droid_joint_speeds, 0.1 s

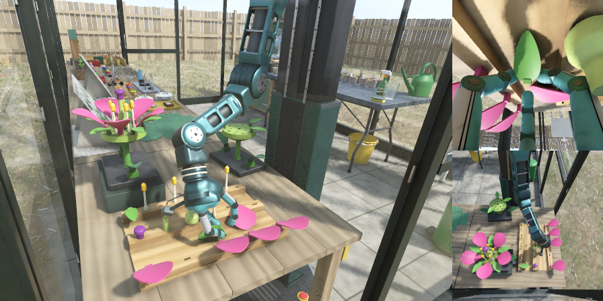R joints -18 9 65 35 -60 151, 345 185 41, -43 16 -89, -70 -68 22, 30, tips 0 -23 152, 20 12 152, -20 11 152. Torso joints 826. Base. Camera 672 646 509, -53 -74 -41, -83 56 4

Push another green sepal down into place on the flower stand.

[0.00, 0.00, 0.00, 0.00, 0.00, 0.00, 0.80, 0.000, 0.016, -0.001, 0.000, 0.000, 0.000, 0.000, 0.000, 0.000, 0.000, 0.000, 0.000, 0.00]
